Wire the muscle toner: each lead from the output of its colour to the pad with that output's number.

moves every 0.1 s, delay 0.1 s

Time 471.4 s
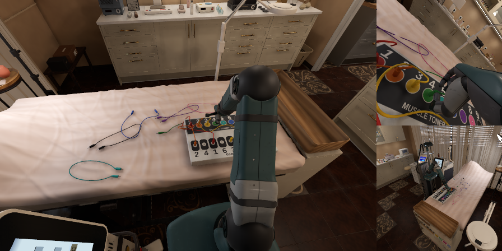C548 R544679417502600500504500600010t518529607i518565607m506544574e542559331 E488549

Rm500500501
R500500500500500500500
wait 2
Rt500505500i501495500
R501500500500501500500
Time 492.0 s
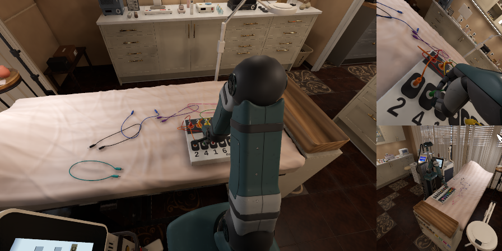C548 R525679379500600500492500600000t517535607i519553608m506544573e534546316 E488549

R500508499m500500497
R500509499t504524484m500500497
R500511499m500500497
R500512498m500500497
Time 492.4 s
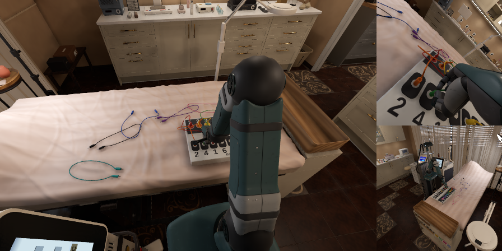C548 R525680379500600501492499600000t517536606i519553608m506544570e534546317 E488549

R500511498
Ri505478483m500500497
hold
Rm500500497
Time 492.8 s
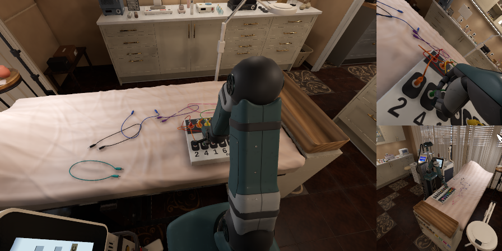C548 R525681379500600501491499600000t518536606i519553608m506544566e534547318 E488549

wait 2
R500510498m500501499
R499511499
R499511499499499500500
hold
